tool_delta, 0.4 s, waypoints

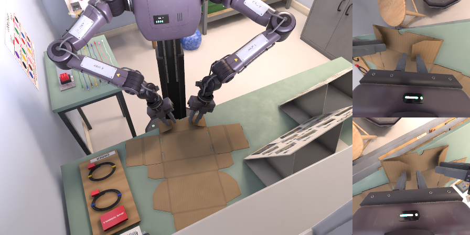R -78 869 682, 41 91 -8, 91 -40 13, 26. L 29 871 689, -37 91 -19, 91 40 14, 26. Base. Camera 1764, -5 78 63, 100 6 0

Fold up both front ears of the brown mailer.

R503495515499499500500 L503505515501500500500 B500500500
